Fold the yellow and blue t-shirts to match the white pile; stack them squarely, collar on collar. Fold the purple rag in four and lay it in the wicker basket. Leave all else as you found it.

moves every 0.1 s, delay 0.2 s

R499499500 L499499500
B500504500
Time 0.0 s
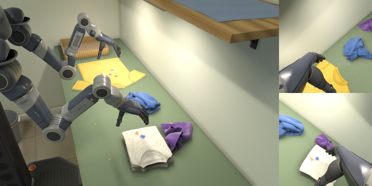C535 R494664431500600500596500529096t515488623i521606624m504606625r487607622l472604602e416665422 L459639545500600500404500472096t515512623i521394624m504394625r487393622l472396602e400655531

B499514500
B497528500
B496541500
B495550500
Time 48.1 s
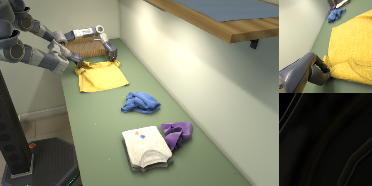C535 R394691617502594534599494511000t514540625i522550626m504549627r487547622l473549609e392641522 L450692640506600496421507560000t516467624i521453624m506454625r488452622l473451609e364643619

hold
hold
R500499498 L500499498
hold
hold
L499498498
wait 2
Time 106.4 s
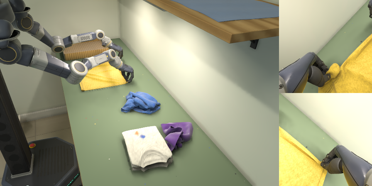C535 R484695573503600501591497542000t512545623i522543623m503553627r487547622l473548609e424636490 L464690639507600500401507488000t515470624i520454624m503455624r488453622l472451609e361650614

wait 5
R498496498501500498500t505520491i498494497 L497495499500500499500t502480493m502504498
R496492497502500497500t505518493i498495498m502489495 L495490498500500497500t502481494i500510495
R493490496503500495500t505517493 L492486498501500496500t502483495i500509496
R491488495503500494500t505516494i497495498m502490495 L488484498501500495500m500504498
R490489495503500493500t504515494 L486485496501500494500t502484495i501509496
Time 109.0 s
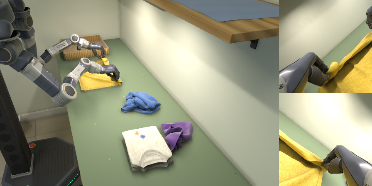C535 R463688566541589519581455537000t511547623i520544624m504554629r487547622l473548609e411656467 L435682630545589505411545489000t515468624i520453624m504454625r488453622l472451609e332672579

R490508496502500496500 L488514495500500497500
R493507497502500496500 L491512496
R495506498 L494509497
R497503498 L496504498
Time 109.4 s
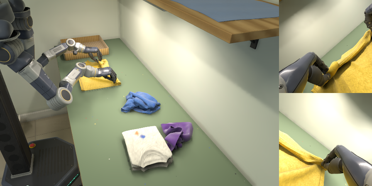C535 R459691564547586522578448536000t511547623i520544624m504555629r487547622l473548609e406660464 L429688628549587506414550489000t515468624i520453624m504454625r488453622l472451609e331672569

hold
hold
hold
hold
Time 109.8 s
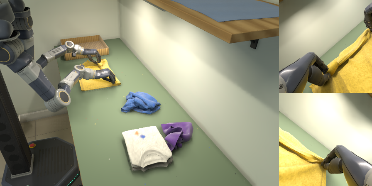C535 R458692564548585522577447536000t511547623i520544623m504555629r487547622l473548609e405660464 L428690628549587505414550489000t515468624i520453624m504454625r488453622l472451609e331672568

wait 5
L499500499500500499500
hold
hold
hold
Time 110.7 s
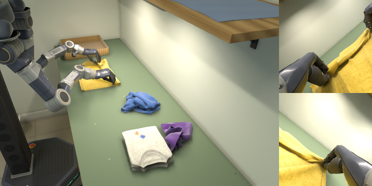C535 R458692564548585522577447536000t510547623i520544623m504555629r487547622l473548609e405660464 L428690628550587505414550490000t515468624i520453624m504454625r488453622l472451609e331673568

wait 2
R496500498499500501500 L499501500500500502500
R492502497499500503500 L499502500500500504500
L499501499
R498500499
